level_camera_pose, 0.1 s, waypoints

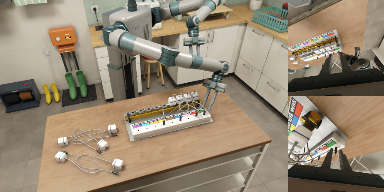R 336 859 954, -36 78 -51, 82 0 -58, 26. L 296 679 1182, 3 82 -58, 100 -1 5, 29. Base. Camera 949, -3 62 79, 100 5 0
R584715488464578449582500442026 L574670545503582442600499505029 B500500500

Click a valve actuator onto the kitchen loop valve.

R589695496469584456582500443026 L574670546503582443600499505029
